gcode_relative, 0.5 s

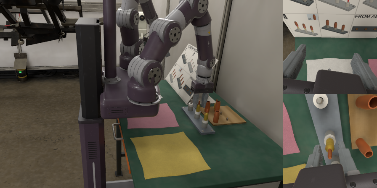R 370 -30 909, -1 0 -100, 100 2 -1, 34. L 296 367 1076, 47 3 -88, -12 -99 -9, 94. Base. Camera -97 -981 1414, 17 90 -41, 99 -16 4

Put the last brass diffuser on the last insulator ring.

T1 G91 G1 X39.4 Y25.2 Z42.1 A-0.3 B0.1 C-1.0 S34.3
T2 G91 G1 X-0.6 Y-0.2 Z0.3
